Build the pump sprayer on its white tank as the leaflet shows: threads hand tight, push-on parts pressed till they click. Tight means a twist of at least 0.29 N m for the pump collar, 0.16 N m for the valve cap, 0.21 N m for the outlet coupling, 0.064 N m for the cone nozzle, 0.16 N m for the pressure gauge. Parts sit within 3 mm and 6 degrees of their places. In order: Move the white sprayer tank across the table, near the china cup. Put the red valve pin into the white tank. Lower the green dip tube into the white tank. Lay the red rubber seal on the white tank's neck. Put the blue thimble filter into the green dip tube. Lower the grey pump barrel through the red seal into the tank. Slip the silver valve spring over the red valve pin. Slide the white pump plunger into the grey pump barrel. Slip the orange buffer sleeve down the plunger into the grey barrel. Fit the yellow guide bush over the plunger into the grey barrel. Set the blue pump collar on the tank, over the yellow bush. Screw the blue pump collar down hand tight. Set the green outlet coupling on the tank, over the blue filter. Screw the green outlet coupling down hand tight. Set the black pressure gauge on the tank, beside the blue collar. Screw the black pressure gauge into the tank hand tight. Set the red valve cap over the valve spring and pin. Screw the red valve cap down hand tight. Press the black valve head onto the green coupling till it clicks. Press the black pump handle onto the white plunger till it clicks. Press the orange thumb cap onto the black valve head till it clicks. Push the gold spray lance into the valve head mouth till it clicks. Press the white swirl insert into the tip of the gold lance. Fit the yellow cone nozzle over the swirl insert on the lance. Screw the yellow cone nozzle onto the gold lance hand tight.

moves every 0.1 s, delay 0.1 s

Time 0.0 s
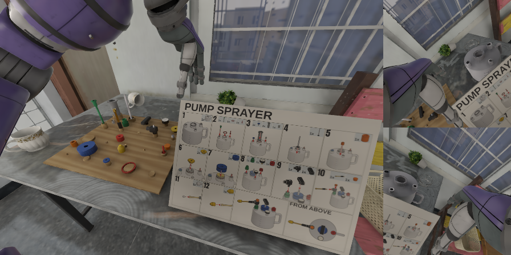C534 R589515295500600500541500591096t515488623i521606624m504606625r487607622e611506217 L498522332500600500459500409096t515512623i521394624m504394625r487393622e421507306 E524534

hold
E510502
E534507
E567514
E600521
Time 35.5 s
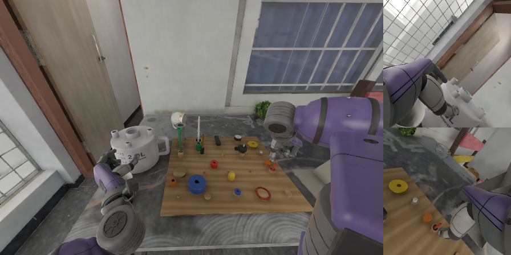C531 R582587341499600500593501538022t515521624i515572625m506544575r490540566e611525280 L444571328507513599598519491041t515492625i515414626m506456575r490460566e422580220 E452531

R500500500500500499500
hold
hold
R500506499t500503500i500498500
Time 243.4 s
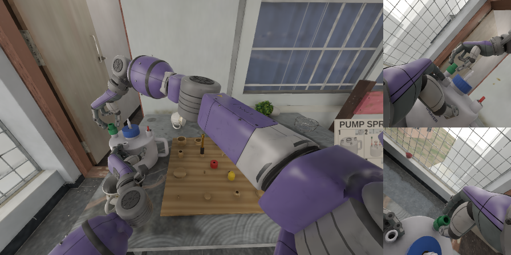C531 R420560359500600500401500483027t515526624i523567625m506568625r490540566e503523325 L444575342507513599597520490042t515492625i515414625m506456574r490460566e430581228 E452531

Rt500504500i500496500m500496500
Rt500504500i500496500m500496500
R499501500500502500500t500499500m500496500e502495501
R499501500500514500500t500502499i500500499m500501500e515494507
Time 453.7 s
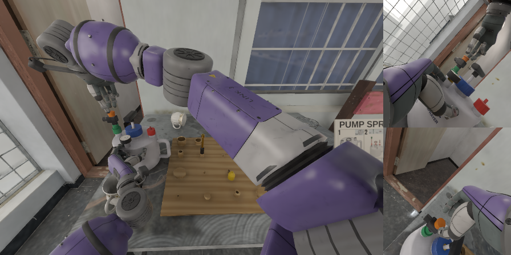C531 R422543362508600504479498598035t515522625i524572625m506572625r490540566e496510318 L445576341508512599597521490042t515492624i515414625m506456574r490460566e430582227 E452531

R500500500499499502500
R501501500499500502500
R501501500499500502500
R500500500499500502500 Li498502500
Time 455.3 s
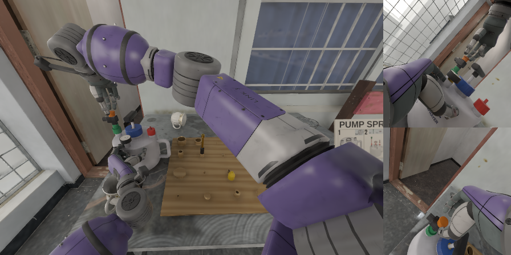C531 R422546361500600500479500598035t515522625i524572625m506572625r490540566e501512322 L445575341508512599597521490042t515492624i515415625m506456574r490460566e430582227 E452531

R500504501
hold
hold
hold
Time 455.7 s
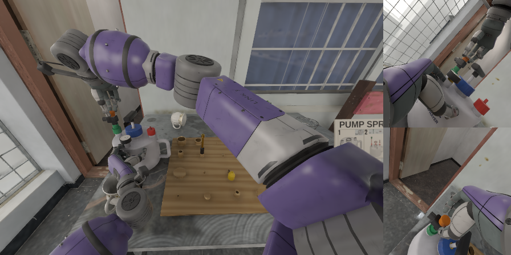C531 R422547361500600500479500598035t515522625i524572625m506572625r490540566e501513322 L445576341508512599597521490042t515492624i515415626m506456574r490460566e430582227 E452531

Rt500505500i500495500m500496500
Rt500506500
Rt500506500i500495500m500495500
R500501500500499500500t500505500i500495500m500495500
Rt500504500i500495500m500495500
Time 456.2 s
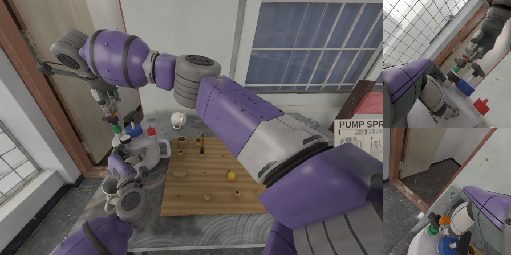C531 R422547361500600500479500598024t515528625i524567625m506567625r490540566e501513322 L445576341508512599597521490042t515492624i515415626m506456574r490460566e430582227 E452531

R500500501500501500500t500504500i500494500m500498500
Rt500504499i499498499
R499501500500500500500t501513496i499495498m500495498r500500498
Rt502520493i498491497m500491496r500500497
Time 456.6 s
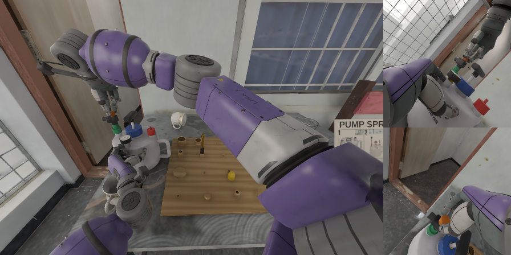C531 R422547361500600500479500598020t515530625i524564625m506565625r490540566e501513322 L445576341508512599597521490042t515492624i515415626m506456574r490460566e430582227 E452531

Rt502521493i498490497m500490496r500500497
R500500501t502521493i498489497m500489496r500500497
Rr500500497
Rr500500497
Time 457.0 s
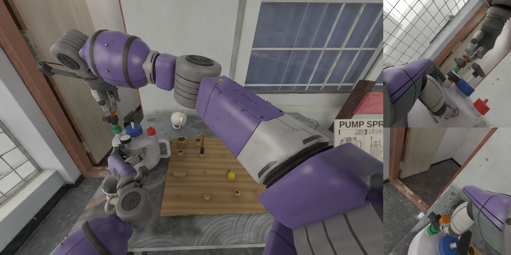C531 R422547361500600500479500598018t515531624i524563625m506564625r490540561e501513322 L445576341508512599597521490042t515492624i515415626m506456574r490460566e430582227 E452531

Rr500500497 Li497501499
hold
R500499501r500501497
R500498501
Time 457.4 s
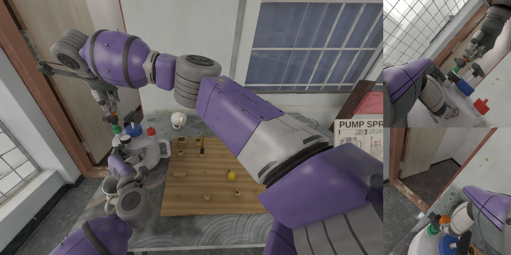C531 R422547361500600500479500598018t515531624i524563625m506564625r490540558e501513322 L445575341508512599597521490042t515492624i515414625m506456574r490460566e430582227 E452531

R500497500
Rr500501499
R499497500
hold
R500497500t503521493r499501499
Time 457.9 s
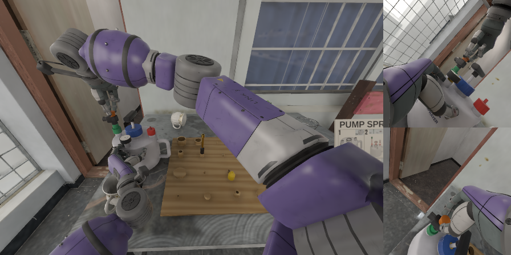C531 R422547361500600500479500598018t515531624i524563626m506564625r490542556e501513322 L445575341508512599597521490042t515492624i515414625m506456574r490460566e430582227 E452531

Li498502500
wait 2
R500499500t501511497i499495498m500495498
R500501500t500501500i500500501m500499500
R500501500t500499500i500501500m500501500 L500499498
R500501500t500498500i500501500m500502500 L499495496i497502500
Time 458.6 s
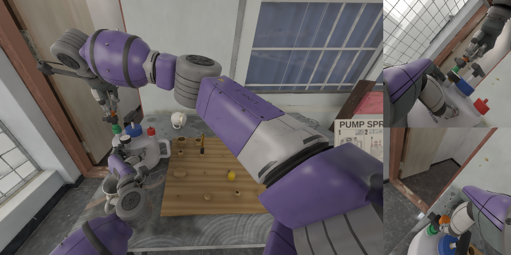C531 R422547361500600500479500598020t515529625i524565626m506565626r489543555e501513322 L445575341508513599597521490042t515492624i515414625m506456574r490460566e430582227 E452531

Ri500502499 L498493490
Rt500498500i500503500m500503500 L498494484500501500500i500502501
Rt500492500i500508500m500507500r500499504 L496496483500503500500i502499500
Rt500493500r501499505 L493497483500506499500
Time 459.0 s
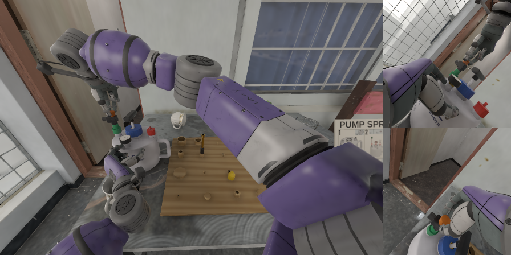C531 R422547361500600500479500598024t515527625i524566626m506567626r489543555e501513322 L444573337508513599597520489041t515492624i513416625m506456574r490460566e427582224 E452531

Rr501499505 L492497484500507499500
Rr500499506 L491497485500507500500i501499500e487503476
Rr500499505 L492497488500507500500e491505479
Rr500499504 L494498490500506500500e493503482
